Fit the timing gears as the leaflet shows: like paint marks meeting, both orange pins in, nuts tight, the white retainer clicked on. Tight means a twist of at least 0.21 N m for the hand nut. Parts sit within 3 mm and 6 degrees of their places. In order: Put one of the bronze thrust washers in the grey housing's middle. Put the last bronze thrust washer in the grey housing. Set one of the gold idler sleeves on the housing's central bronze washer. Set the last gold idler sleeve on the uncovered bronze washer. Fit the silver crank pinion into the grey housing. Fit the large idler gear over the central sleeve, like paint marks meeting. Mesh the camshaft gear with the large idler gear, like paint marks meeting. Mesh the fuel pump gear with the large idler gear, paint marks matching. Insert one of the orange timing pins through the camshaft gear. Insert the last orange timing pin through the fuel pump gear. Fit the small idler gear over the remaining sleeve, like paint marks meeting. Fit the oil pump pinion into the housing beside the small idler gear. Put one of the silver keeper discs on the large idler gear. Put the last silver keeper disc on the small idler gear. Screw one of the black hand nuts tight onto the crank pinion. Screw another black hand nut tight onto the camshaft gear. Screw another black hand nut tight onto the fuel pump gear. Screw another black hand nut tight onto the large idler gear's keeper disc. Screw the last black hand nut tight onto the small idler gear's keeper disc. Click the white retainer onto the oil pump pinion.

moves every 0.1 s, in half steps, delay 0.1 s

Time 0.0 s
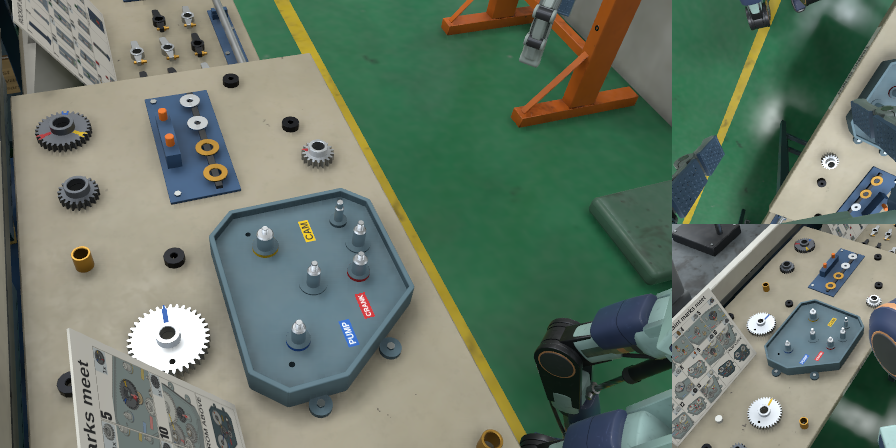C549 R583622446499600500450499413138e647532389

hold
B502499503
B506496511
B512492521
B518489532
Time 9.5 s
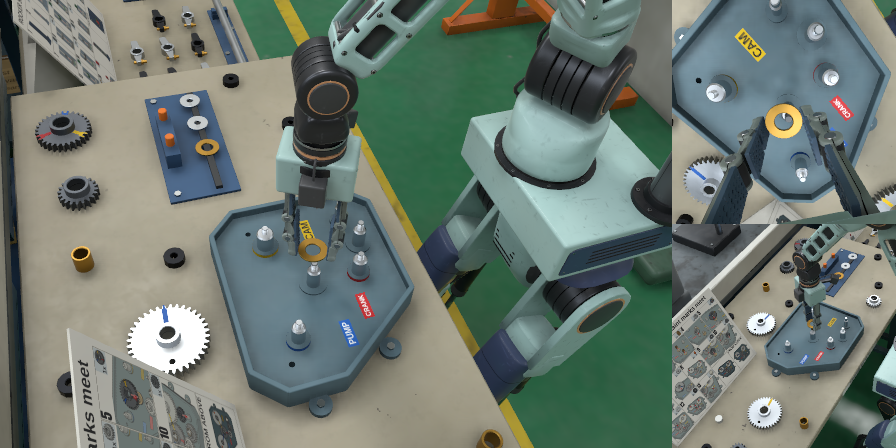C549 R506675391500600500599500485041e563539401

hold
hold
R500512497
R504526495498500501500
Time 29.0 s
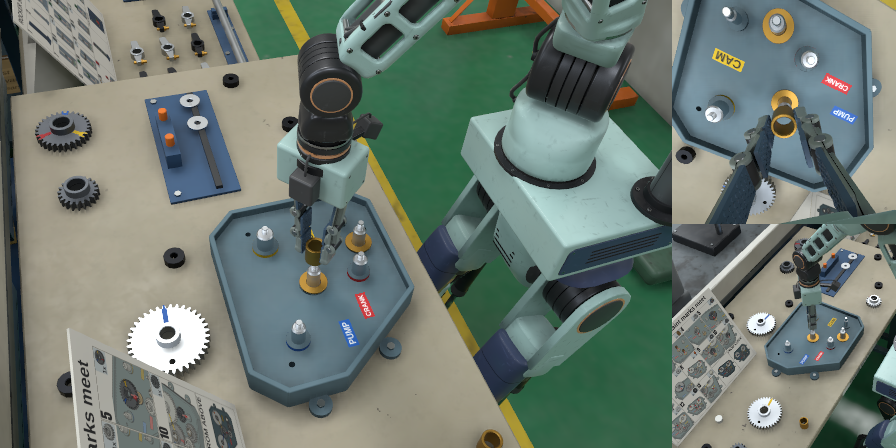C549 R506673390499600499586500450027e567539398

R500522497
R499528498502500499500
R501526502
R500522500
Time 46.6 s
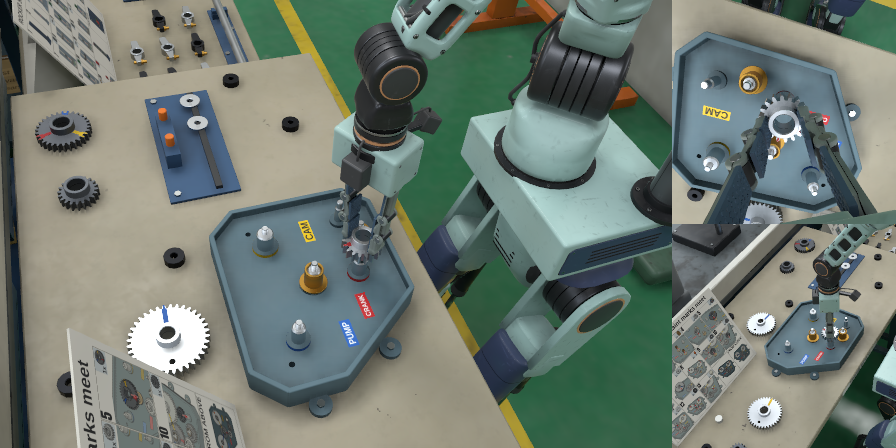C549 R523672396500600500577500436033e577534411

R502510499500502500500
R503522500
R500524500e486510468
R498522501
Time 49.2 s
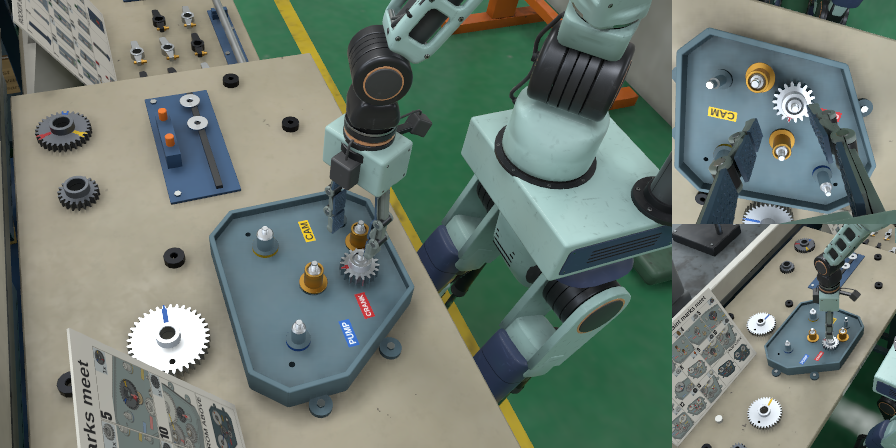C549 R518673399499600498574500432058e574535408

R410502554496522505500e446520470
R407504553496522508500
R409502555496522508500
R410502556496524508500
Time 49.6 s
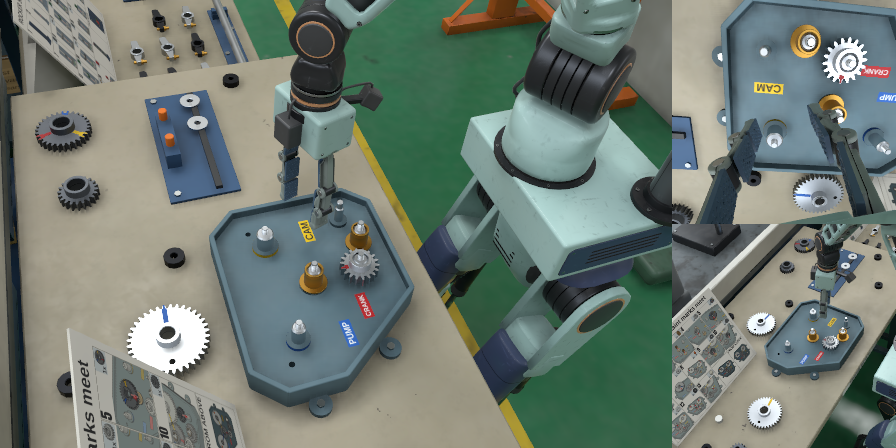C549 R499672411494600494561499421058e563539405

R409502555496524508500
R409502555496522508500
R410502554499522508500
R410502554499524508500e443534500
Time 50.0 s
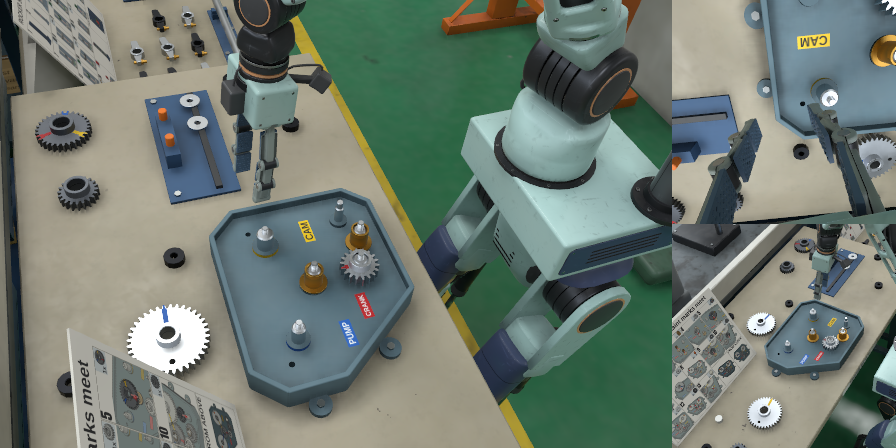C549 R479672423489599493547499412058e548545405

R410502554497524510500e442538505
R410502554497522510500e444538511
R409502555497522510500e445540513
R409502552500524510500e446542515
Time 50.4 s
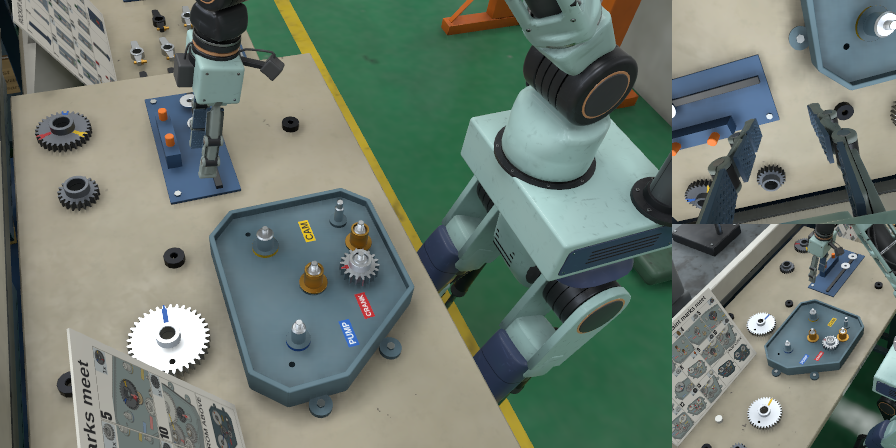C549 R460673435482598493531499405058e535553406

R409502552500524510500e449544518
R410502554500522510500e450546520
R409502555500522510500e451550521
R409502552500522510500e453552524
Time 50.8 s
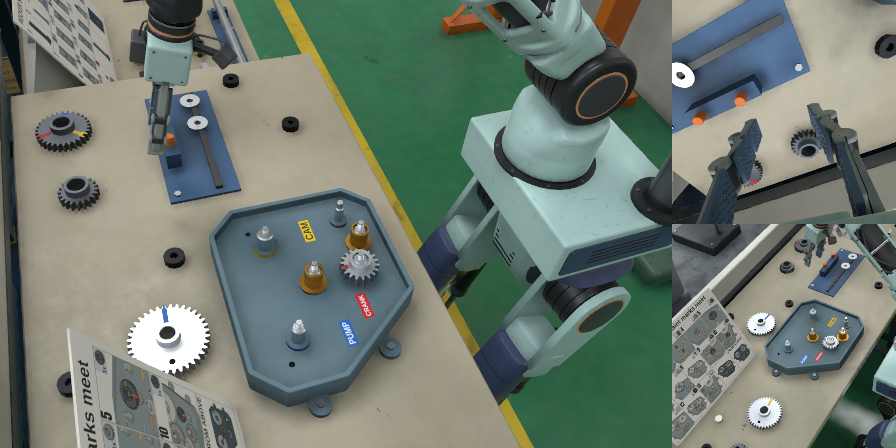C549 R440673447476597496514500401058e523564410

R409502552500524510500e455556526
R409502552501524512500e456560528
R409502552501524512500e458566534
R409502552501522512500e460572540
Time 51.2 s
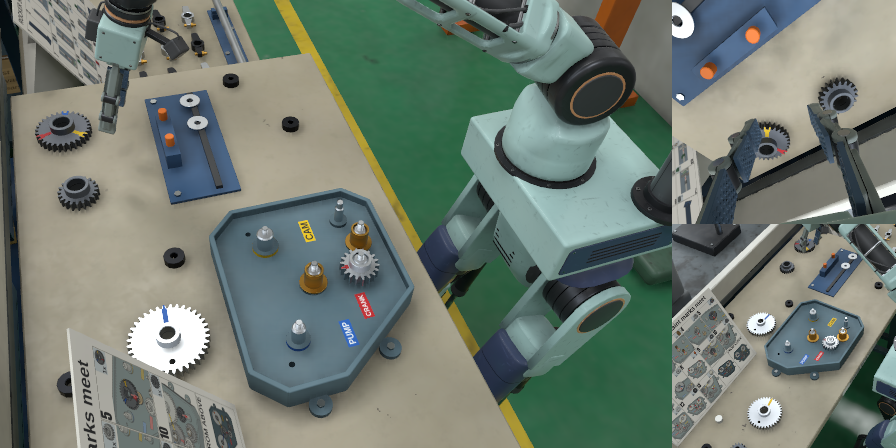C549 R420674459470595501497500400058e512577416

R407504553501522512500
R411512551503522510500
R420536544503524510500
R436558535503522510500
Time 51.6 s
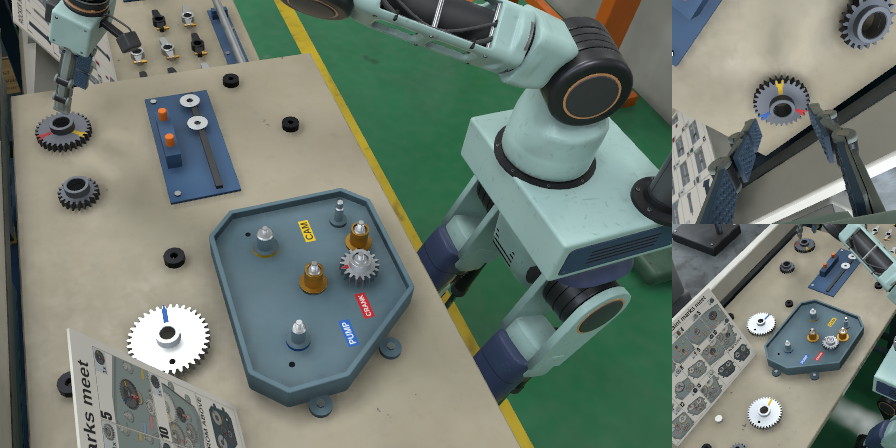C549 R401675471465594507480500402058e503596427

R461564518502516509500
R483550507500510507500
R494524499
R497508500
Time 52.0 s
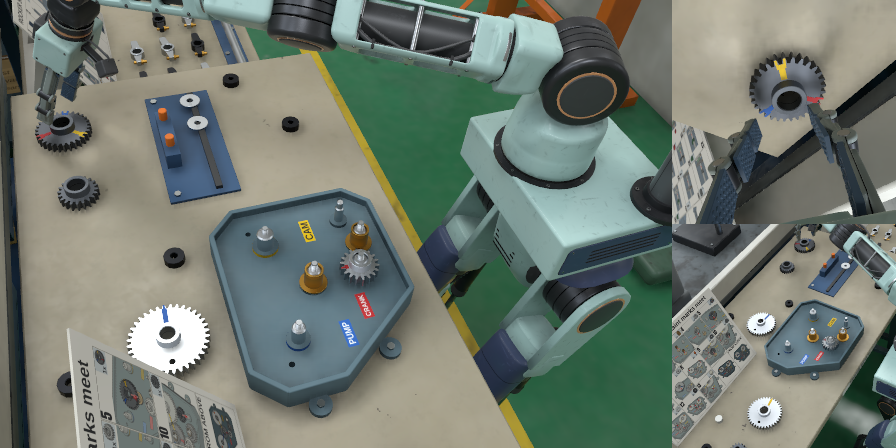C549 R393687476463592513468500405058e500613436

R497500500501500502500
hold
R500500497
R508502487
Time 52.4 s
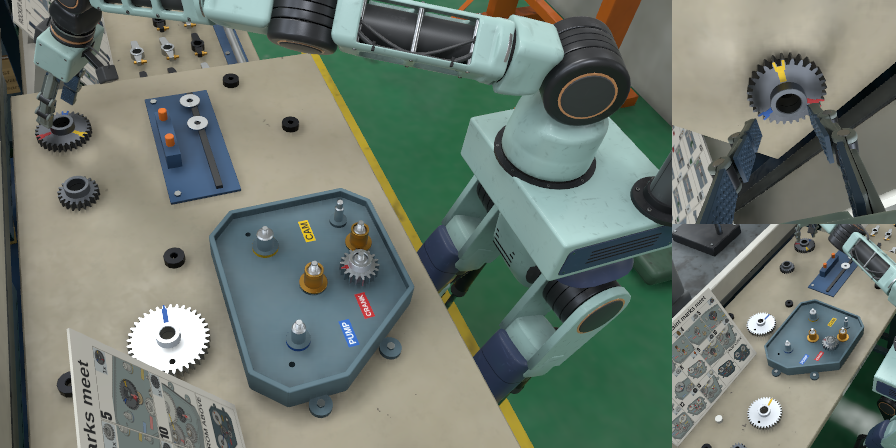C549 R392689476462591513467500405058e500613435

R513508478
R511518482
R507528492
R502522499
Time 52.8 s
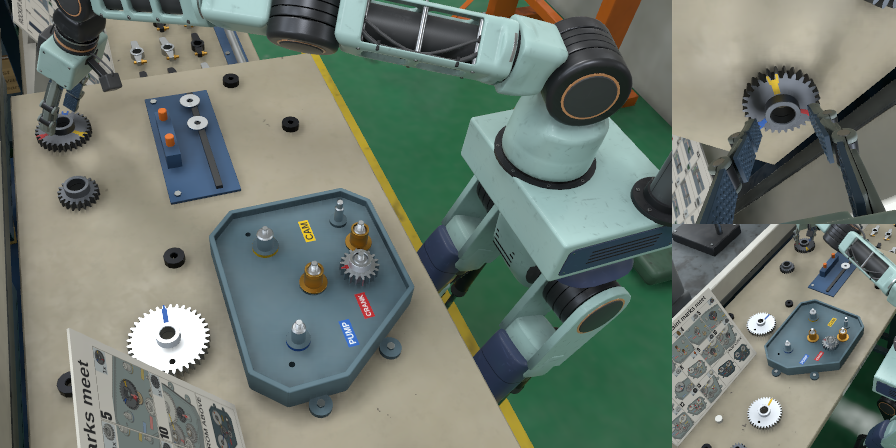C549 R394690472461591513467500405058e500609429

R500508500
hold
hold
R500500500500500500470
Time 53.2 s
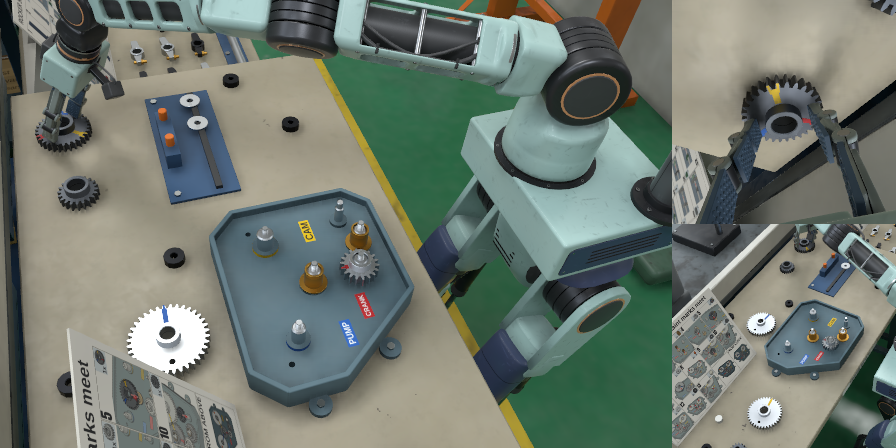C549 R394693472461591513467500405058e500610429

hold
hold
hold
hold
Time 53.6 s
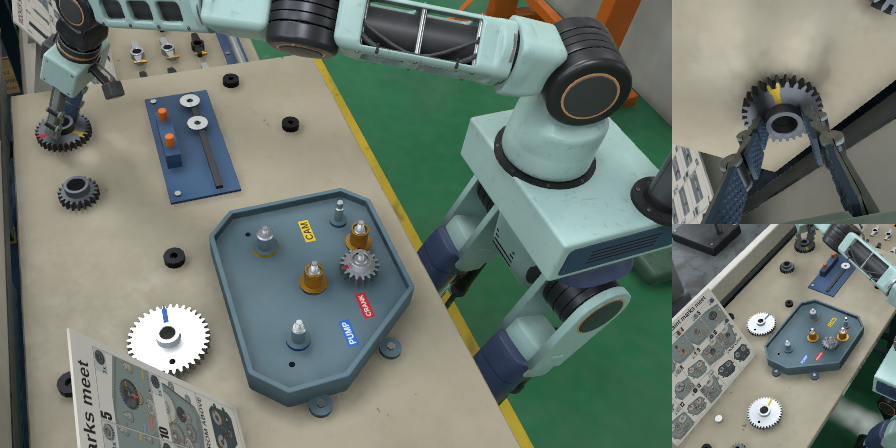C549 R394693472461591513467500405042e500610429

hold
hold
hold
R500474500
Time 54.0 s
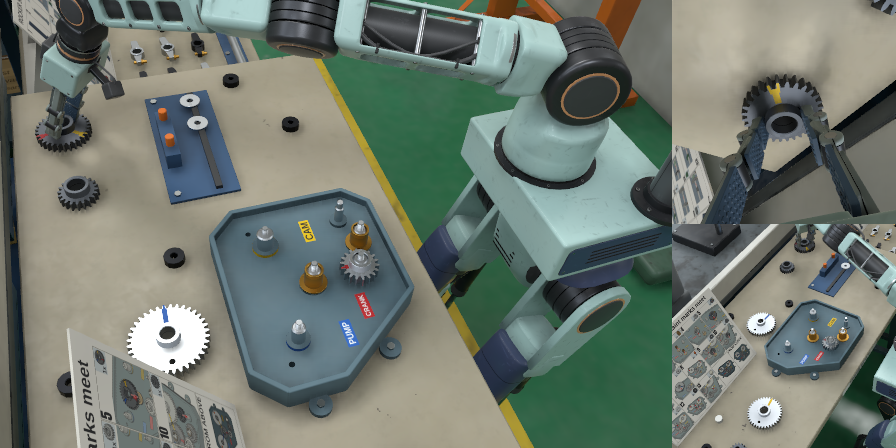C549 R394693472461591513467500405041e500610429

R500446500
R497412500
R500402500
R500432500
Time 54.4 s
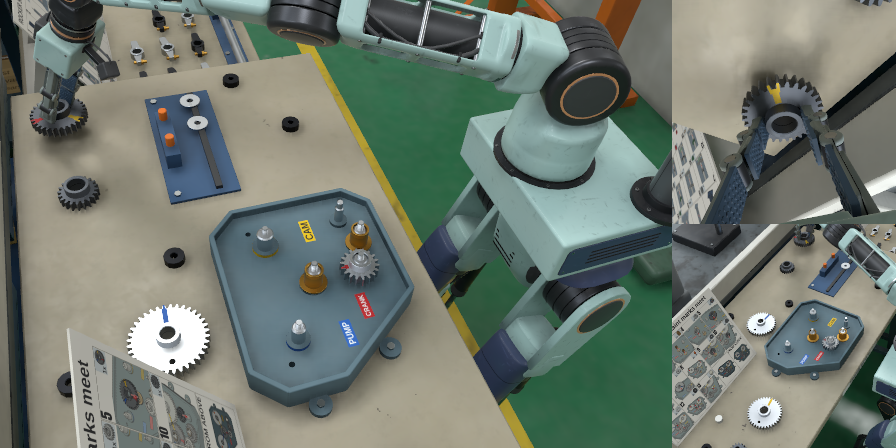C549 R395682472462592513467500405041e501605429

hold
hold
hold
hold
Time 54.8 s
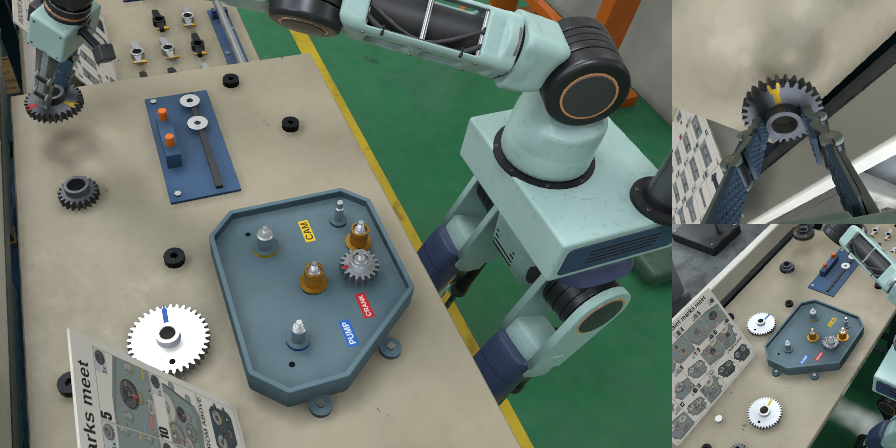C549 R394677472462592513467500405041e502602429

R502492499
R502490499
hold
hold
